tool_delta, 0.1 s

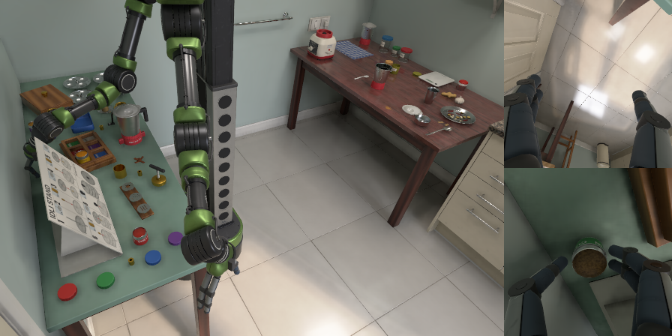R -767 971 1020, 0 100 0, 96 0 26, 59, tips 0 -38 146, 12 37 146, -12 37 146. L -31 885 498, 2 99 -14, 57 11 82, 126, tips 0 75 145, 12 -74 147, -12 -74 147. Base. Camera 1012, 4 66 75, 100 -6 0

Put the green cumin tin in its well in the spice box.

R500500500500500500489t500508500i500492500m500492500 L500500500 B500500500
